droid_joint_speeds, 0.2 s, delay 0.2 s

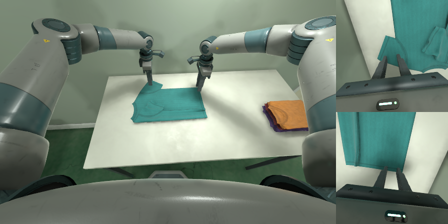R joints 94 26 -118 78 -78 67 -45, 684 -196 52, -6 0 -100, 100 6 -6, 33. L joints 92 15 -116 64 103 -68 -40, 736 115 54, -1 0 -100, -100 -6 1, 35. Torso joints 725. Base. Head 0 57. Camera 127 -1 636, 54 0 -84, 0 -100 0

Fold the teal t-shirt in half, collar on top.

[-0.03, -0.03, 0.00, -0.07, -0.05, -0.05, -0.02, 0.74, -0.09, -0.10, 0.06, -0.33, 0.02, -0.05, -0.21, 0.72, 0.000, 0.000, 0.000, 0.00, 0.00, 0.00]
